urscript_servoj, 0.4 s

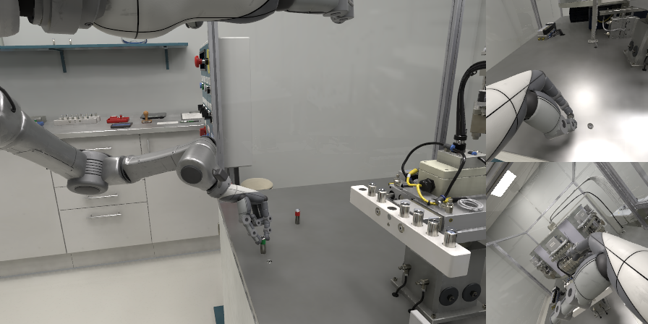R joints 57 80 -22 143 -140 56 -31, 523 -122 496, 46 88 -12, 89 -44 12, 104, tips 9 -10 133, 25 112 135, 7 113 135, -11 113 131. L joints 16 49 -13 106 -144 64 -116, 625 292 45, 20 -40 -89, -89 -46 0, 2, tips 16 -36 134, 18 -61 135, 7 -47 79, -11 -44 70. Torso joints 721. Camera 450 -417 439, 18 95 -27, 98 -19 -3
servoj([0.9872, 1.3967, -0.3797, 2.4954, -2.4454, 0.9772, -0.5452]) # right
rq_move(0) # right
set_thumb([0.009, -0.010, 0.133]) # right
set_index([0.025, 0.112, 0.135]) # right
set_middle([0.007, 0.113, 0.135]) # right
set_ring([-0.011, 0.113, 0.131]) # right
servoj([0.2837, 0.8499, -0.2301, 1.8449, -2.5140, 1.1131, -2.0218]) # left
rq_move(250) # left
set_thumb([0.016, -0.036, 0.134]) # left
set_index([0.018, -0.061, 0.135]) # left
set_middle([0.007, -0.047, 0.079]) # left
set_ring([-0.011, -0.044, 0.070]) # left
set_torso([0.721])

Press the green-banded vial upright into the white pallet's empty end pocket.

servoj([0.9882, 1.3972, -0.3794, 2.4949, -2.4438, 0.9772, -0.5455]) # right
servoj([0.3329, 0.8910, -0.2061, 1.8847, -2.4474, 1.1853, -2.0202]) # left
rq_move(255) # left
set_thumb([0.018, -0.053, 0.128]) # left
set_index([0.021, -0.044, 0.129]) # left
set_middle([0.007, -0.047, 0.074]) # left
set_ring([-0.011, -0.044, 0.066]) # left
